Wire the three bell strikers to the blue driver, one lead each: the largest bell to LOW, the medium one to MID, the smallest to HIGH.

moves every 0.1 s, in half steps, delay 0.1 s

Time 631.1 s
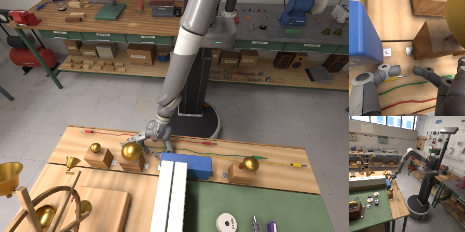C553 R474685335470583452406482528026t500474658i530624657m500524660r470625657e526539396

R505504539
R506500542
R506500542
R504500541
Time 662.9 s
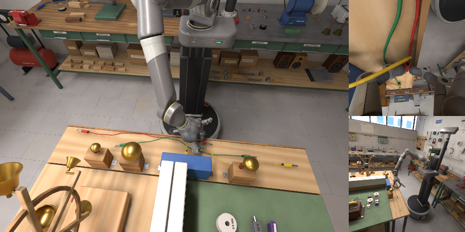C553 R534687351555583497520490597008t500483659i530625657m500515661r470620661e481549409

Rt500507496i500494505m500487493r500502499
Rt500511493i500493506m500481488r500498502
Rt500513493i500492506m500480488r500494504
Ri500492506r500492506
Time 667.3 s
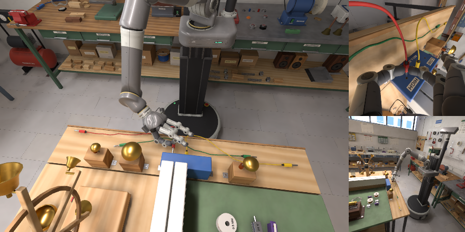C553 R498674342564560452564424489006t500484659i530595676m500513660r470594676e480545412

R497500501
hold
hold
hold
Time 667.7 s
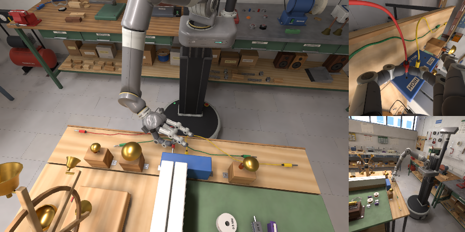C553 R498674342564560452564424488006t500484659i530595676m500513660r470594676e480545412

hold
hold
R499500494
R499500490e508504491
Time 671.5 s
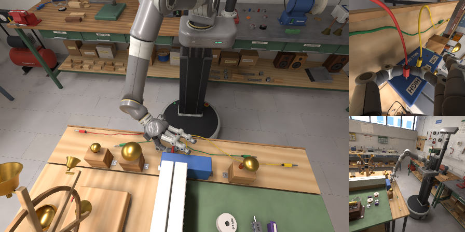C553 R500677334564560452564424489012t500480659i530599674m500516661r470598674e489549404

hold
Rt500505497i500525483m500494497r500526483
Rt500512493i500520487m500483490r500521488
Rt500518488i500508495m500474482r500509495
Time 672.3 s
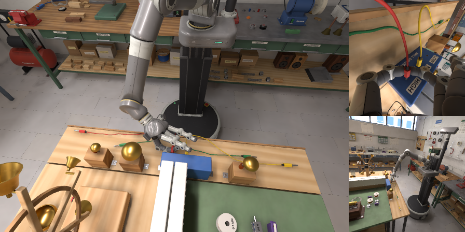C553 R500677334564560452564424489007t500484656i530610668m500514659r470610668e489549404

R498498496500500486500i500492505m500471481r500492505
R497500491498500477500i500492505r500492505
R496500488498500496500i500493504r500492504
R497498486500500514500
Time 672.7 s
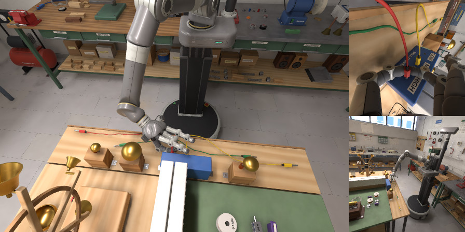C553 R499677333568554452557419490007t500484657i530599675m500514659r470599675e486554404

R499498483501500503500
R495498482498500484500r500498501e493532493
R495498482499500497500e516510487
R497498483502502516500e543480483
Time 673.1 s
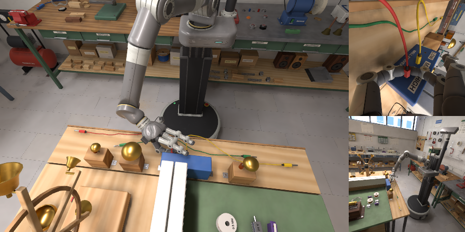C553 R499677332570553452556418490007t500484656i530597676m500514659r470596676e486555403

R497496479499502504500e520502487
R497496476498500484500e493534493
R493496474499500497500e509514489
R495496475502500516500e543484483
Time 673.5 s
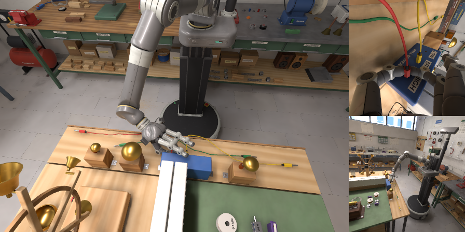C553 R499677330569553451556418490007t500484656i530597676m500514659r470595676e489556401

R497496479501500503500e523506487
R494496479498500482500e487542494
R494496479498500482500
hold
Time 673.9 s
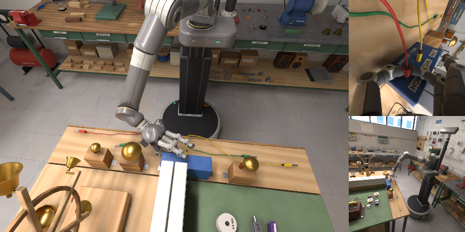C553 R499677329571552451554417490006t500484656i530597676m500514659r470595676e492559399

hold
R496496488t500513493i500499500m500478487
R496494495t500505498m500491496
R497494498t500499500i500501500m500499500
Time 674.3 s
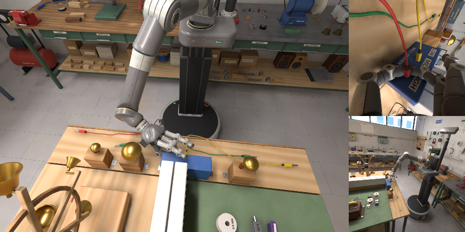C553 R499677329571551451553416490007t500484657i530596676m500514660r470595676e491559399

R496496499t500498500i500501500m500501500
R493494500t500497499m500502499
R491492506t500497499m500503499
R491490528t500493501i500513492m500508500r500514492
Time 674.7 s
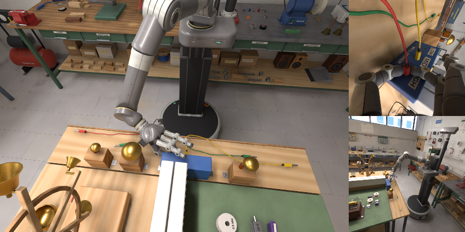C553 R498676329571550451553416490013t500480657i530597676m500516660r470595676e491559399

R497484551499500502500t500494501i500520487r500517491
R512466568497500505500t500496501i500520487m500505500r500519488
R531452580495500511500i500515489m500501500r500516489
R550442576495502516500i500509493r500512490
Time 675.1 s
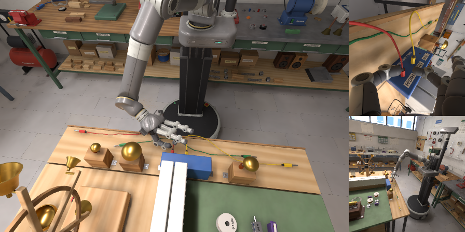C553 R500669343568552449557418492025t500475657i530619662m500523660r470616664e491545404

R563436568493500517500i500505495r500508493
R570434561492500519500i500503497
R577436554491500521500r500503498
R589446542493498522500
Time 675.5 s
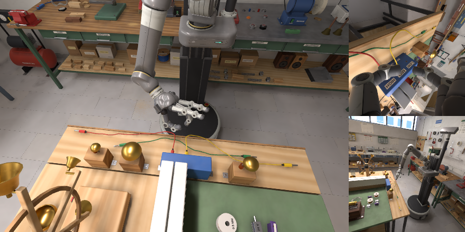C553 R512657356560558445567426495025t500474658i530624658m500523660r470624658e500527410

R601460528493498524500
R608476511495498526500
R610488496496498524500
R610496489498498525500
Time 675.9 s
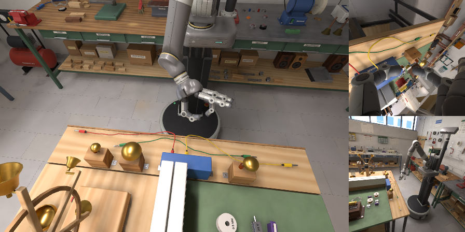C553 R534649361549565442580440499025t500474658i530624657m500523660r470625657e519510419

R611500487497498527500
R610500486498498525500
R607504487501498524500
R604512477502498523500
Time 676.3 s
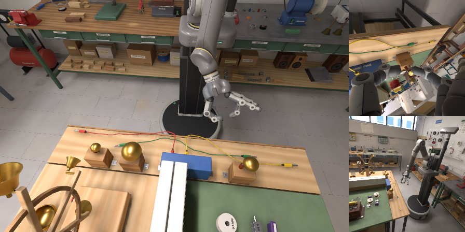C553 R561650358535574442591458502025t500474658i530624657m500523660r470625657e545504425

R601526471500498522500
R591544460501498520500
R580558452502496518500
R569568447503496517500e605568476
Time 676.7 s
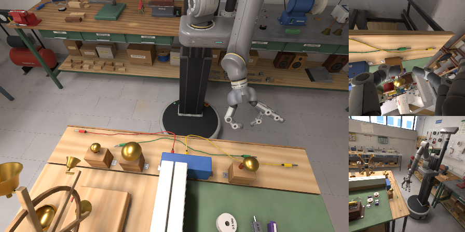C553 R580657351526578444596471504025t500474658i530624657m500523660r470625657e560508425

R560574446504498515500e615580482
R550570449501498513500e598582486
R536562452501498510500e566574484
R517548461e535556480
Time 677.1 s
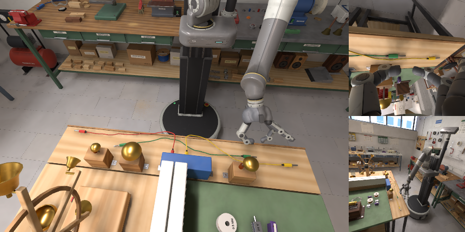C553 R593674339518583447598482506025t500474658i530624657m500523660r470625657e585528419

R504534472e513538480
R498518484
hold
hold
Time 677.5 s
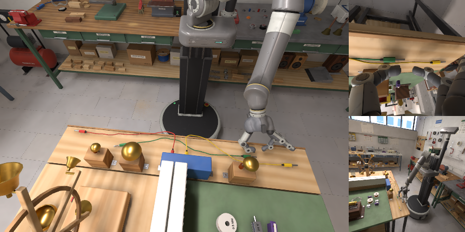C553 R594679335518583447598482505025t500474658i530624657m500523660r470625657e587533416

hold
R497508483
R495514468
R493518464499498502500
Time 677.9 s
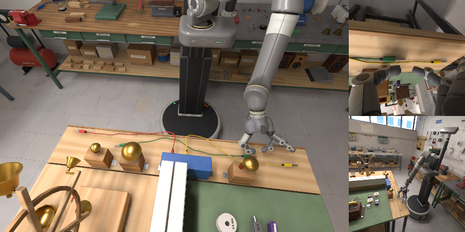C553 R594680333518583447598482505025t500474658i530624657m500523660r470625657e586534415

R494518465
R495524475500500500500
R498528489
R500520514
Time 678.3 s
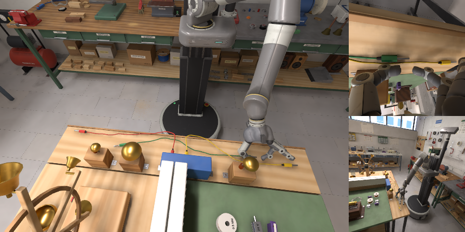C553 R592686327518583447598483506025t500474658i530624657m500523660r470625657e584541409

R505504532
R506498542
R503496538
R503482521
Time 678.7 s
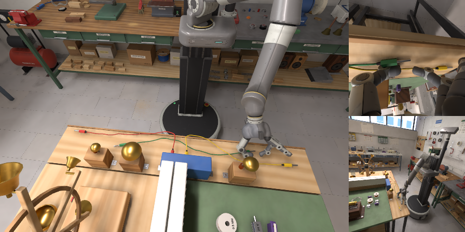C553 R593686334518583447598483506025t500474658i530624657m500523660r470625657e589540414

R499468504500498500500
R494472501499488502500
R486486503501474503500
R482494505501460503500
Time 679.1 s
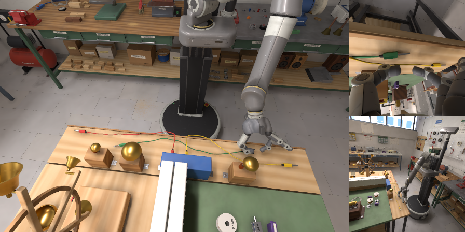C553 R593681335520582447598484513025t500474658i530624657m500523660r470625657e586536415

R481494504498448503500
R482496505498442503500e417492462
R482498505499440504500e416498464
R483496503498440503500e423502468
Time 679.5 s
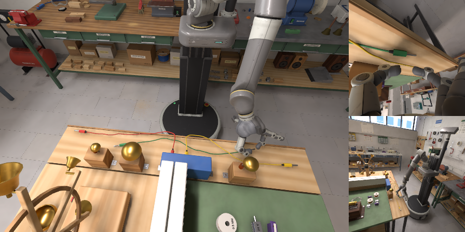C553 R589680337538583460583489555025t500474658i530624657m500523660r470625657e567533406

R483496503499440502500e435508471
R482498505499440502500
R481500504499440502500
R482500505497446501500
